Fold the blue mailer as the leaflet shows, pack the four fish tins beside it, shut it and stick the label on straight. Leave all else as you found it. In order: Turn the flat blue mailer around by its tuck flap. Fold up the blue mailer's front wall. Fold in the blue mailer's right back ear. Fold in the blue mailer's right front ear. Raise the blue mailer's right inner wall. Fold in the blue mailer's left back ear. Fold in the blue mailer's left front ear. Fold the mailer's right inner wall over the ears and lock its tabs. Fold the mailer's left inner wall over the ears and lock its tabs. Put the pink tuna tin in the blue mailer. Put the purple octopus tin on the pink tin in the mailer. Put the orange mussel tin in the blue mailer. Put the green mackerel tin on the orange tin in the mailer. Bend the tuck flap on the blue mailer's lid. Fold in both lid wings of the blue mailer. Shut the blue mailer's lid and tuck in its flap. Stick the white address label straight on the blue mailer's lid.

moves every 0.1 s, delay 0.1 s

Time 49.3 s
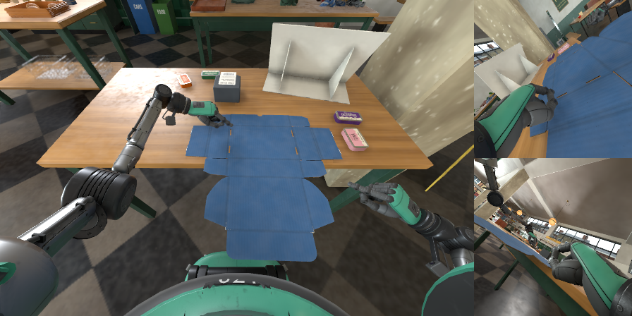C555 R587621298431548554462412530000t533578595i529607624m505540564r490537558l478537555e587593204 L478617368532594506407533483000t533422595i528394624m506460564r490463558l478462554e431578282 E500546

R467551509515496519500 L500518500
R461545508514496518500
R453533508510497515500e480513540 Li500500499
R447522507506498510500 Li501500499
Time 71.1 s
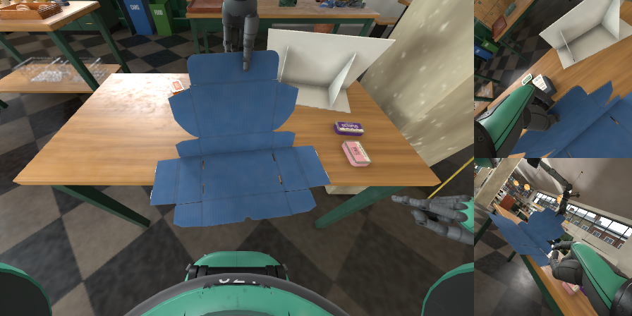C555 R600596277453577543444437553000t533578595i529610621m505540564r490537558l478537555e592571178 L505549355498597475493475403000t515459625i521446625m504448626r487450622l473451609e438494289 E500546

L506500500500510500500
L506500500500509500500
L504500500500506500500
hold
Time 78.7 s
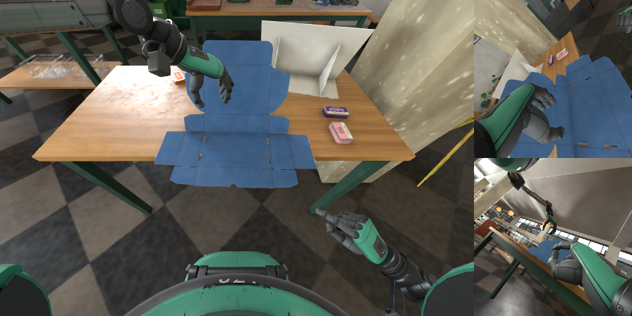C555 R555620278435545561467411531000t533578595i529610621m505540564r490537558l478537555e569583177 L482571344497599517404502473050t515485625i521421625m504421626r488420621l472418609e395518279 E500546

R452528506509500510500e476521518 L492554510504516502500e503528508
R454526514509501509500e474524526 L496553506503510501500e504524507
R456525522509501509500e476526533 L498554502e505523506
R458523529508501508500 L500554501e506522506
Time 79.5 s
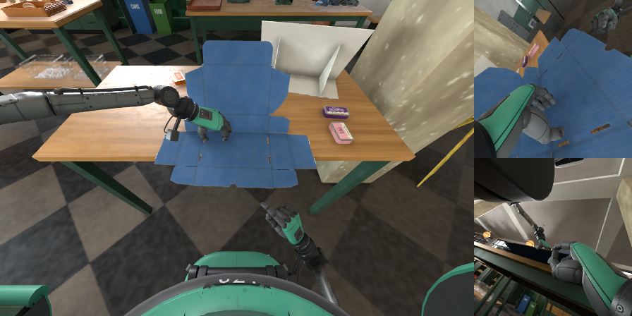C555 R520638296430511570492401508000t533578595i529610621m505540564r490537558l478537555e554602206 L479611347499598522400500494050t515485625i521421625m504421626r488420621l472418609e398535284 E500546

R475505545502501502500e496510545 L500513499
R486502530e498504527 L499510500
hold
R500501502
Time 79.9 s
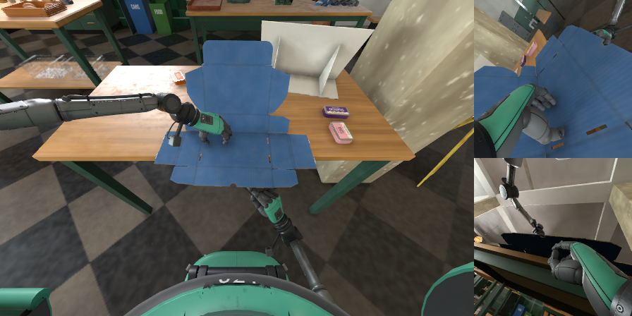C555 R511640311430506571496400504000t533578595i529610621m505540564r490537558l478537555e553605219 L479613348500597523400501494050t514486625i521422625m504421626r488420621l472418609e399537285 E500546

Li500498501
Lt501500500
Li501498501
hold
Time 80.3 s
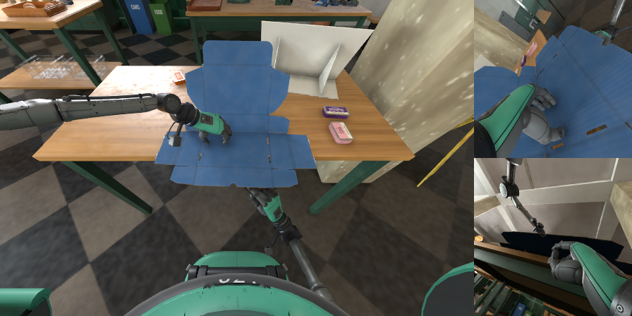C555 R511640311430507571495400505000t533578595i529610621m505540564r490537558l478537555e553605219 L479613348500597523400502494050t514486625i521422625m504421626r488420621l472418609e399537284 E500546

R501501502 Lt502500500i501497501
hold
hold
Lt502499499i501496500
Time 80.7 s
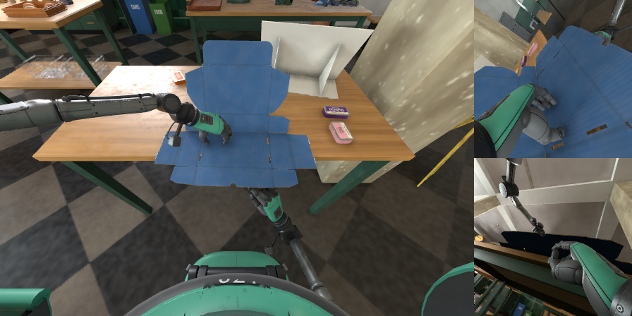C555 R512640311430507571495400505000t533578595i529610621m505540564r490537558l478537555e553605219 L479613348501597523400502494050t515486624i521422626m504421626r488420621l472418609e398537284 E500546

hold
hold
R501487497500502498500 L499509500
R502473493501504495500e503494465 Lt502499501i500496501
R504467493500506490500e507490456
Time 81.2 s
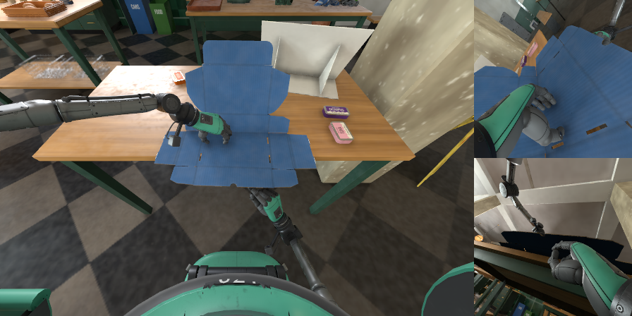C555 R512637310431508572493400505000t533578595i529610621m505540564r490537558l478537555e553604212 L479613348501597523400502494050t515486623i521422625m504421626r488420621l472418609e398537284 E500546

R506470497498507487500e513488460
R505473500494505487500e516487464
R503474501490502490500e518487470
R500476502485499495500i500506498e521489478 Li501495501
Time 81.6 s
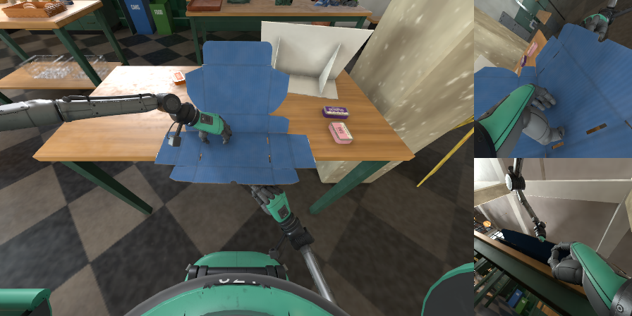C555 R514627309440523576477403511000t533578595i528602624m505540564r490537558l478537555e559599198 L479613348500597523400502494050t515486624i521421625m504421626r488420621l472418609e398537284 E500546

R498479503482497498500i500507498
R497482506481496499500i500509497
R497482509482496497500i500511497
R498481513483497493500i500512496
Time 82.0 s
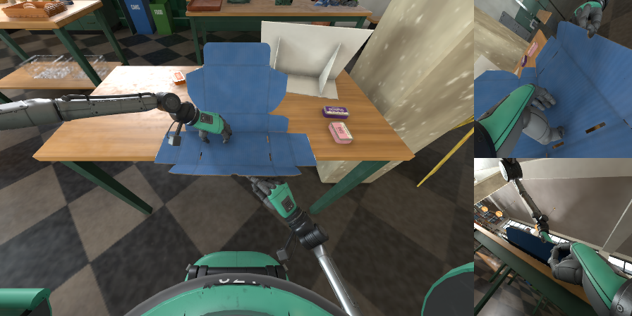C555 R514620309438543566472410532000t533578595i528601624m505540564r490537558l478537555e572596196 L479613348500597523400502494049t515485624i520421626m504421626r488420621l472418609e399537284 E500546

R498481516484498489500i500513496
R499485519487498487500i500513495
R500489521490498487500i500514495 Lt501502500i503497500
R500492521493497488500i500514494 Lt501503501i503498500
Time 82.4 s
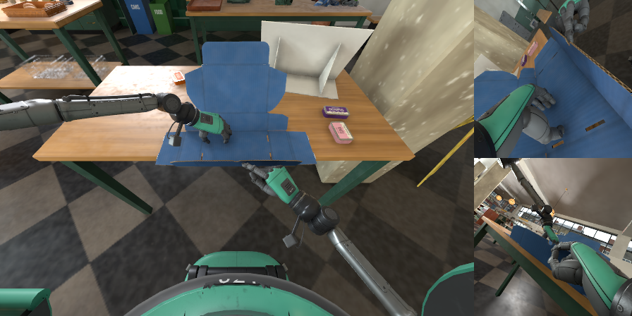C555 R513614313442561554459421546000t533578595i529605623m505540564r490537558l478537555e593591207 L479613348500597523400502493048t515484624i520419626m504421626r488420621l472418609e399537284 E500546

R503496520494497489500i499512494
R506499520494497490500 Lt501504501
R508501520494497490500i498507497 Li503499500
R510506524495495489500i497505498
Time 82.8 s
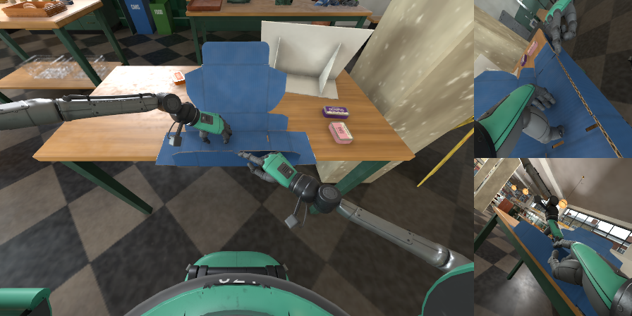C555 R513612320450574545445433550000t533578595i531618617m505540564r490537558l478537555e617569241 L479613348500597523400501493049t515484625i521419625m504421626r488420621l472418609e399536285 E500546

R510511528496491488500i497503499 Lt501505500
R509511525497490491500i497500500l500501500 Li502500501
R506506516498494495500i498497502 Lt501505500i501501501
Ri499496502 Lt501505500
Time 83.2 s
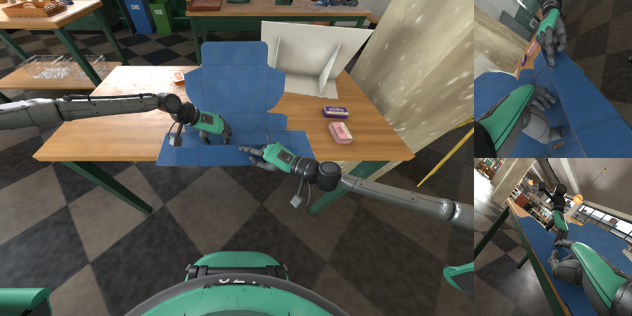C555 R516615328456582537432443546000t533578595i528622616m505540564r490537558l479537554e618559254 L479613348500597523400501493050t515485625i522419625m504421626r488420621l472418609e399537284 E500546

Ri500496502
Ri500495503r500501501 L498510498499500502500i501501500
Ri500493503
Ri500491504l499500500 Li502501500
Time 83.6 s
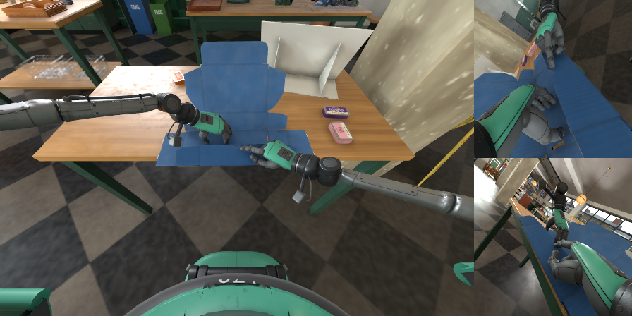C555 R516615329457582536431444546000t533578595i529620617m505540564r490538559l478538554e618559254 L479613348500597523400502493052t515487624i521420626m504421626r488420621l472418609e399537284 E500546

Ri499490504 Lt502502500
Ri498488505 Li502502500
Ri498487505
Ri498489504r499500500l501500500
Ri497488504
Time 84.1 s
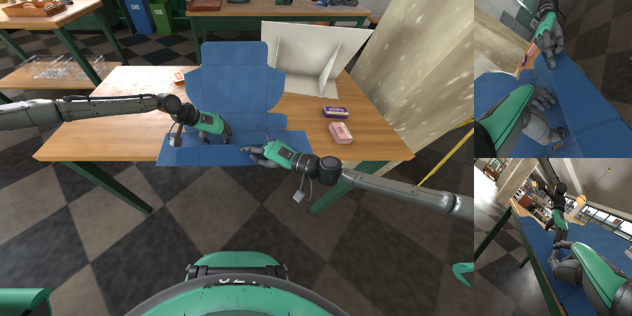C555 R516614329456582536431443545000t533578595i530613620m505540564r490538559l478538554e618559254 L479613348500597523400502493052t515487624i521419625m504421626r488420621l472418609e399537285 E500546

Lt502501501i502503501
Ri497488504r500500499
hold
Ri496488504 Lt502501500i501503500
Li501504500
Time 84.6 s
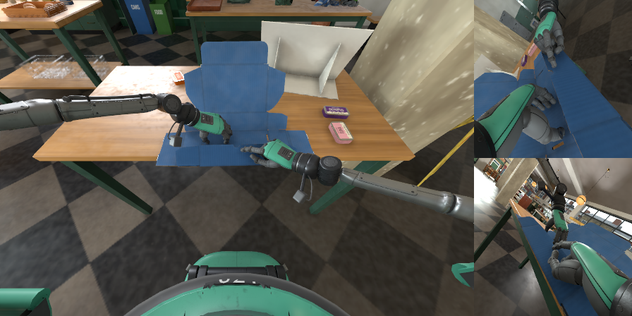C555 R516614329456582536431443545000t533578595i530611621m505540564r490538559l478538554e618559254 L479613348500597523400502493051t515487625i521420626m504421626r488420621l472418609e399537285 E500546

R501506501499501499500 Lt502500500
R499505493500505502500i496488504
R498503484501509506500 Lt503500500
R497502478502511508500i497491503
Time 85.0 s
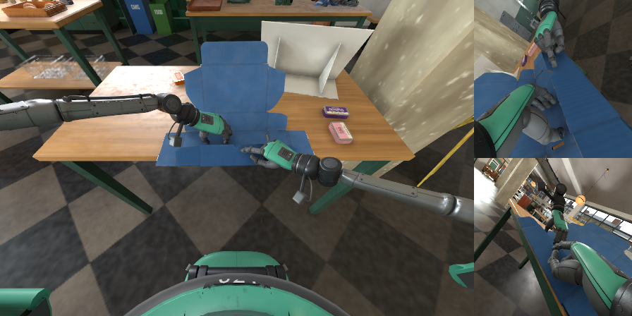C555 R516614327455581538435441547000t533578595i528606623m505540564r490538558l478538554e618563248 L480613348500597523400502493051t515487625i521420626m504421626r488420621l472418609e399537284 E500546

R495500479503509508500i498494502e494529460 Lt503499500
R495501482504506508500i499498500e488531457 Li502505500
R491499484505503509500i500501500
R497504485504503508500i501504499e454553425
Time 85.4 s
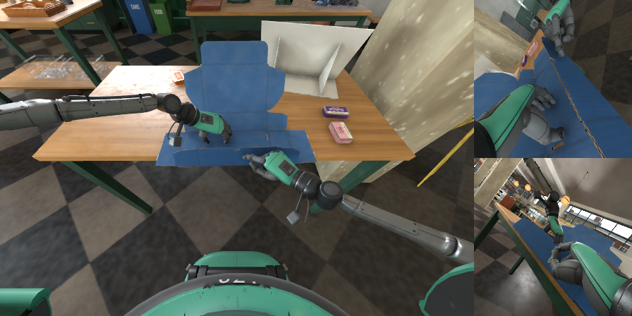C555 R514612319451574546446433551000t533578595i526599625m505540564r490538558l478538554e616572236 L479613348500597523400502493052t515487624i521420626m504421626r488420621l472418609e398537284 E500546

R502508486503504507500i501504499e436551417 Lt502498500
R511509482502506504500i501505498e437532422
R518498473500506499500i501506498e476496443
R527492468496505494500i501506498e522466466 Lt502497500
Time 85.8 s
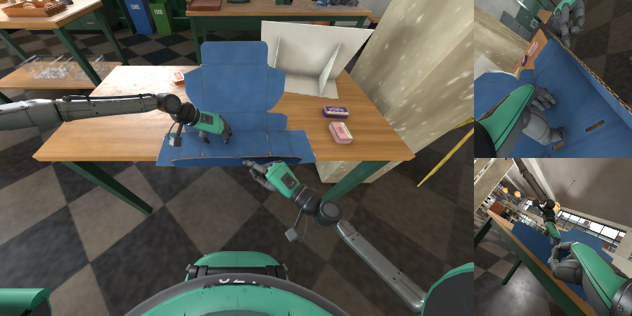C555 R516613312447566553457425550000t533578595i527605623m505540564r490538558l478538554e594588201 L480613348500597523400502493052t515487624i522420626m504421626r488420621l472418609e399537284 E500546

R530487478494503492500i501504499e543457490 Li501506500
R529487492494502493500i501502499e527470494
R533484505492502494500 Li501506499
R545480517487504496500
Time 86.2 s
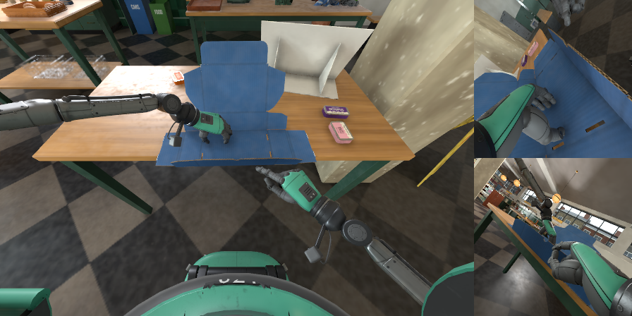C555 R526609304455574551453432556000t533578595i528610622m505540564r490538558l478538554e604577198 L479613348500597523400502493051t515487624i521420626m504421626r488420621l472418609e398537284 E500546

R554476524482507498500
R553474522480508501500 Lt503497500i500506500
R546473515480509502500e511496513
R539473507480508502500 L497509499
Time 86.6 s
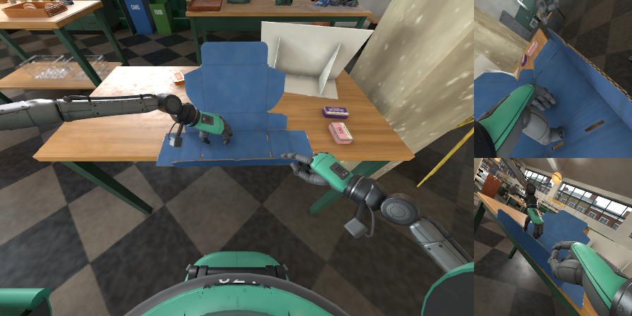C555 R548600311461585535457450575000t533578595i529610621m505540564r490538558l478538554e607575199 L479613348500597523400501493050t515486624i521421625m504421626r488420621l472418609e399537284 E500546

R534473502480508502500
R530473500479508502500
R524477500482507502500
R514486501490504501500
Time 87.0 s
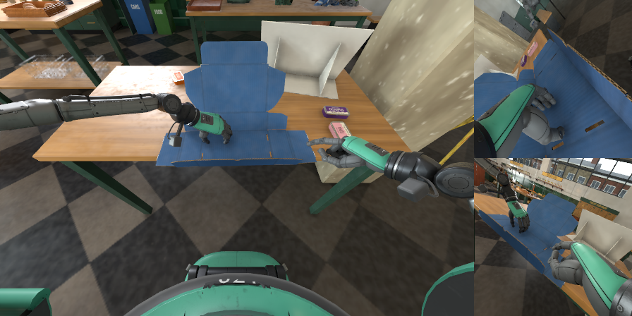C555 R562589311461591515468472590000t533578595i529610621m505540564r490538558l478538554e613570204 L479613348500597523400502493050t515486624i521421625m504421626r488420621l472418609e399537284 E500546

hold
R499500501499500500500 Li501505500
hold
hold
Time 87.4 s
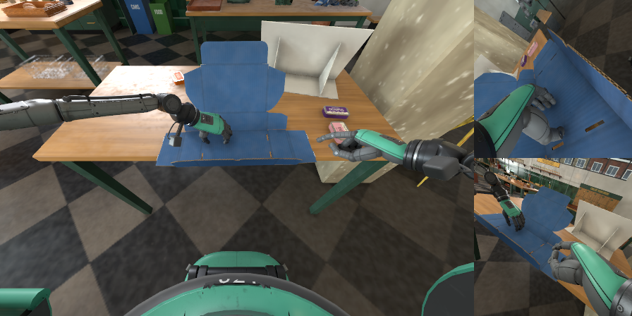C555 R564587310461591511470476593000t533578595i529610621m505540564r490538558l478538554e614570205 L479613348500597523400502493050t515486624i521421625m504421626r488420621l472418609e399537284 E500546

hold
hold
hold
R499501501
Li500505501
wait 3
Lt502499500
Rt499496505i498500501
Rt497479520i494499502m500501502r500500501 Lt501500500i501504499
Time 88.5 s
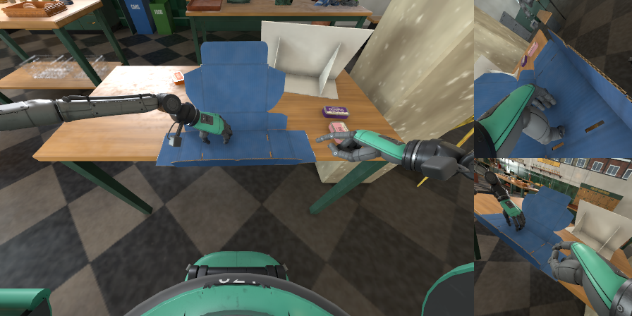C555 R564587310461591511470476593000t533578595i529610621m505540564r490538558l478538554e614570205 L480613348501597523400502493048t516484624i521422626m504421626r488420621l472418609e398537284 E500546

Rt491446531i490497502m501501505r501500502l500500502
Rt488430525i491495502m501501507r500501505l501500502 Li501503499
Rt485433508i492496501m501501506r500501504l501501504
Rt490458497m500502505
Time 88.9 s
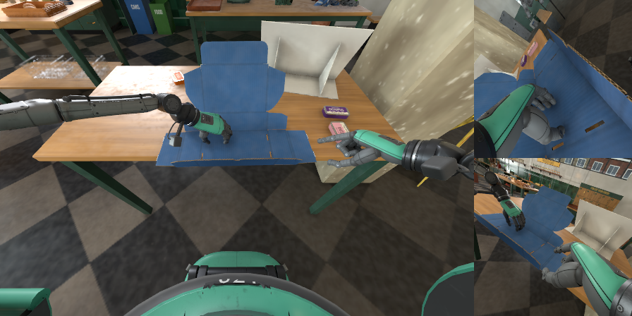C555 R564587310461591511470476593029t526530626i519608623m506541569r490538561l478538556e614570205 L479613348500597523400501493049t516485624i521421625m504421626r488420621l472418609e399537284 E500546

Ri498499500r500500502l500500502 Lt500501501
Rt498493498r500501502l500500501
R500501503t499503500i500499500m500501501r500501502l500501501
R500503518498502503500t499510501i500494502 Lt500502501
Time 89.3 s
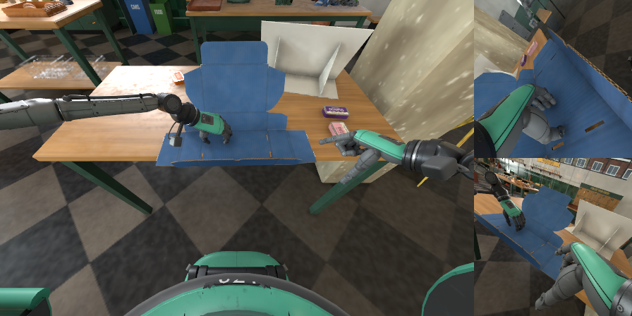C555 R564587310461591511470476593070t516489623i515605624m506543574r490539565l478538559e614570206 L479613348499597523400501493048t516484625i521421625m504421626r488420621l472418609e399536285 E500546

R500506538495505507500t500512501i500489502r500501501 Lt500502500i501504501
R499508553494508509500t500511499i500484498 Lt500503500
R500509557493509509500t500511493i500489496
R501509556494510509500t500512485i500491490 Lt500503500i501502500
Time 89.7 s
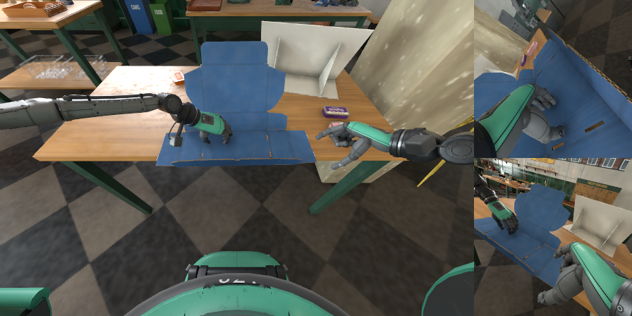C555 R563590325453588508479480596048t515503624i515589624m506544574r490540566l478539559e621564223 L480613348500597523400501493048t516485625i521422626m504421626r488420621l472418609e399536284 E500546

R503509555494510509500t501510484i501490484e500499548
R502509555494510509500t500504491i501491487e487519545 Lt499503500
R500509556494509510500t500503495i500497492e478528546 Li501501500
R499509557494509510500t499502499i499500501 Lt499504500
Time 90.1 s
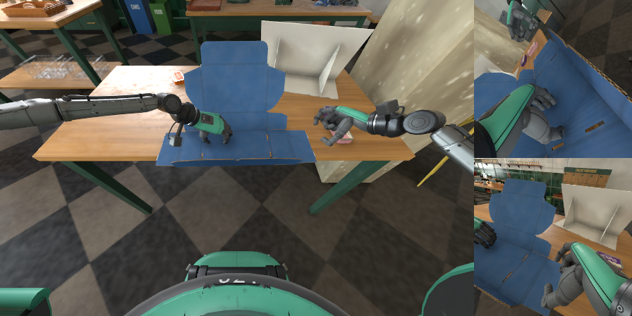C555 R563593346443582506492488599031t516515608i516577608m506544574r490540566l478539559e617568242 L479613348500597523400501493048t516485624i521422625m504421626r488420621l472418609e399536284 E500546

R499509556494509510500t501510497i501493498m500500498r500500498l501500498
R498509555495510509500t500500501i500499499m500499500r499500500l501500500
R498511555495509508500t500499500i500501499m500500501r500500501 Li501500501
R497516553496507506500m500500501r500500501
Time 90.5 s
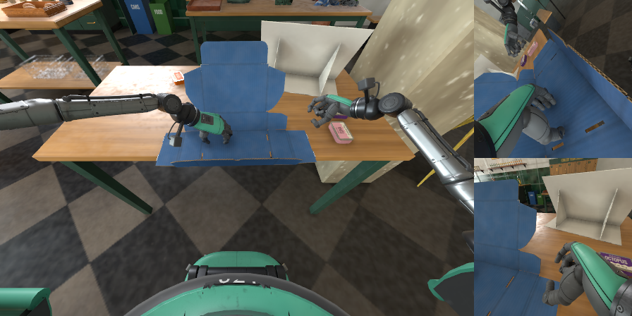C555 R563596368433574506505496600025t516519607i516575607m506543574r490540565l479539559e605574260 L479613348500597523400502493049t515486624i521422625m504421626r488420621l472418609e399537284 E500546

R497522551497505504500
R495528548
R492531545 Lt500501500
R477528532 Li501500500
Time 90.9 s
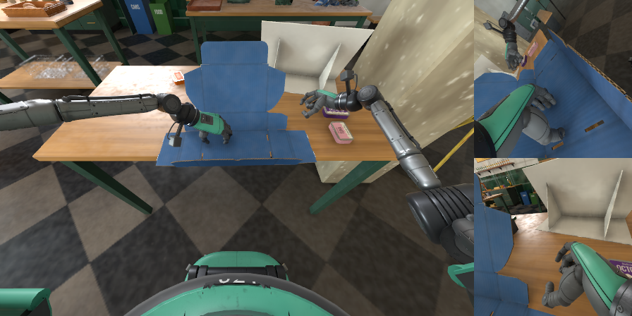C555 R561604387429570506510501600028t516517607i516577607m506543574r490540566l479539559e590573278 L479613348500597523400502493051t515488624i521421626m504421626r488420621l472418609e398537284 E500546

R461522516 Lt500500499
R450514502 Lt500499500
R448508495
R463503495
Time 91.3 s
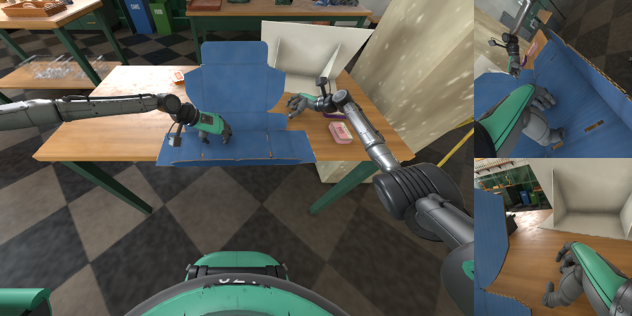C555 R546612392430571507510500599028t516517607i516577607m506543574r490540566l479539559e582575280 L479613348500597523400502493051t515487624i521421625m504421626r488420621l472418609e399537284 E500546

R482501498
Lt500499501i500500501
R500501501
Lt501498500
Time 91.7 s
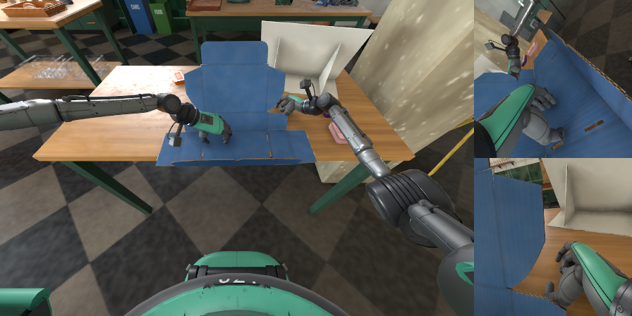C555 R539612391430571507510500599028t516517607i516577607m506543574r490540566l479539559e581577280 L479613348500597523400502493051t514487625i521421626m504421626r488420621l472418609e398537284 E500546

hold
R500501500 Li501500500
R501496492500500502500
R502489481500500505500e520508480 Lt501498500i501500500
R497486474498502507500
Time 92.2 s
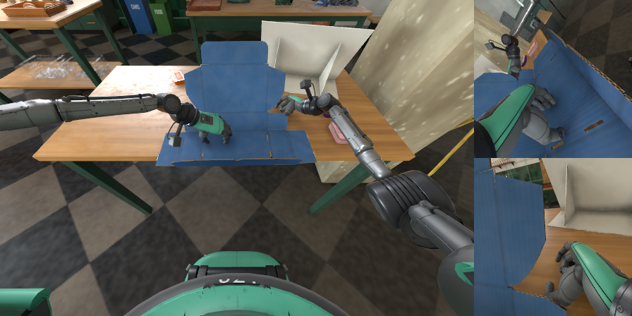C555 R539611389429570508511500599028t516517607i516577607m506543574r490540566l479539559e585578276 L479613348500597523400502493051t515486624i521420625m504421626r488420621l472418609e399537284 E500546

R490488472494505507500 Lt501498500
R480492474491508508500
R475496477490510510500
R471500480489507511500
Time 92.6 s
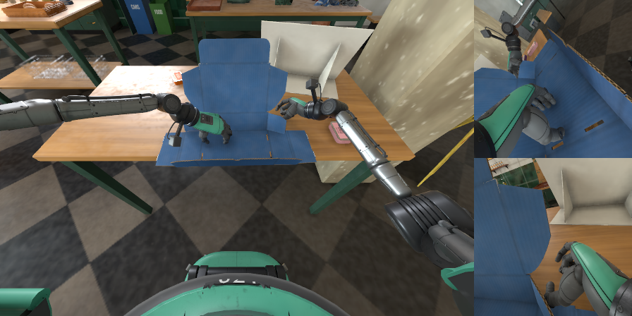C555 R535606378423563509518509598027t515518607i516577607m506543574r490540566l479539559e591582267 L479613348500597523400502493051t515487624i521421625m504421626r488420621l472418609e398537284 E500546

R471503483489503511500t500498499 Lt502497500
R479503489492500507500
R490502496496500503500t501498500
hold
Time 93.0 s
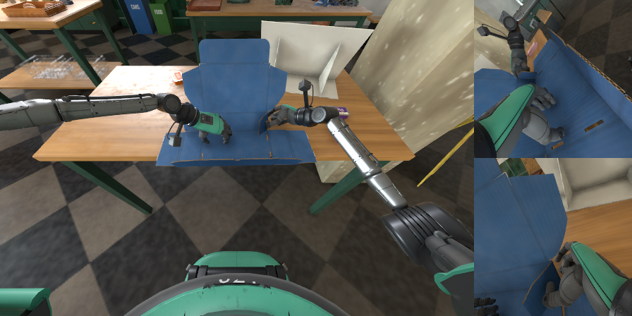C555 R525606371416554505521523595028t515517607i516577607m506543574r490540566l479539559e589585265 L479613348500597523400502493051t515486624i521420625m504421626r488420621l472418609e399537284 E500546

Rt502499500
hold
R498502502499499501500t501504500i501496500
R496502502t500505500i501495500 Lt502497500
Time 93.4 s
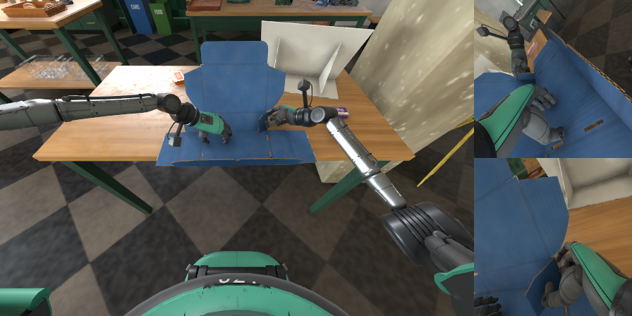C555 R525606371416554505521524595029t517516607i516577607m506543574r490540566l479539559e589585266 L479613348500597523400502493051t515486624i521420625m504421626r488420621l472418609e399537284 E500546

R494503502498498502500i501495500
R493503503497497502500t500504500i500495500
R492503503497497503500i500495500 Li501501501
R492503503498497502500i500495500 Lt502496500
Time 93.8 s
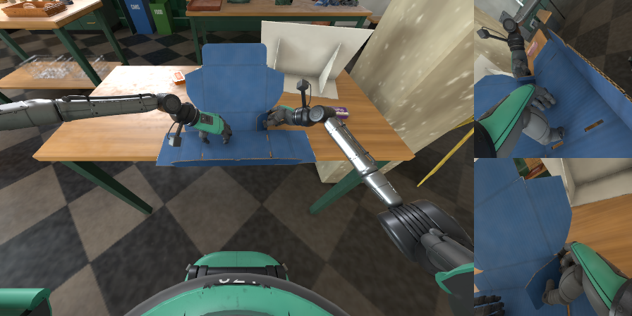C555 R523607372414551501517527595020t516522607i517570608m506544574r490540566l479539559e587585268 L479613348500597523400502493051t515486624i521420625m504421626r488420621l472418609e399537284 E500546

R491503502498497502500i500499500
R491503501498497502500i500499500
R491504500498498502500t500503499i501496499m500500499r500500499l500500499
R492504500498498502500t500507498i501492497m500500497r500500497l500500497 Li501497501
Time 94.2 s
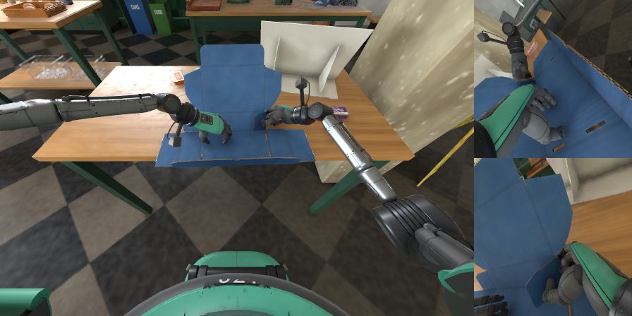C555 R521607373413549497513530595018t517523607i517569608m506544573r490540566l479539559e585584269 L479613348500597523400502493048t516485624i521424625m504421626r488420621l472418609e398537284 E500546

R491505499499497502500t501508497i502491496m500500497 Lt501498500i501496501
R491504499499497502500t501506498i501493497m500500497r500500497l501500497
R491504499498497502500t501506499i501493498m500500497r500500497l501501498 Li501494501
R490504499498498502500i501494499m500500497l501501498 Lt500499500
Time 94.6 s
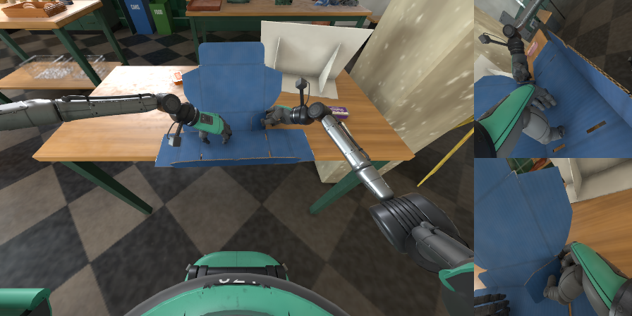C555 R520607373412547494510531595008t517530604i518562605m506544566r490540562l479539556e584584271 L479613348500597523400502493047t516485624i521424626m504421626r488420621l472418609e398537284 E500546

R490504499499498502500t501505500i501494500m500501498r500500497l500500498 Li501493501
Rt501506499i501494500l500500498 Li501492500
Rt501506498i501494499r500501497l500500498 Li501491500
Rt501507498i501494499m500500501l500501498 Lt499500500i501490500
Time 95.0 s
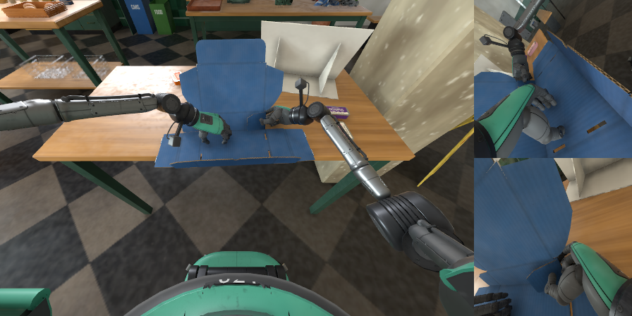C555 R519607373411545492508532594001t518535605i519557605m506545561r490540559l479540553e583584271 L479613348500597523400501493047t516484624i521424625m504421626r488420621l472418609e398537284 E500546

Ri500494499r500501498
Rt500506498i500494499r500501498l500501499 Li501490501
Ri501493498l500501499 Lt499501500i501489501
Rt500506498r499501499
Ri501492497r499502499 Lt499502500i501488501
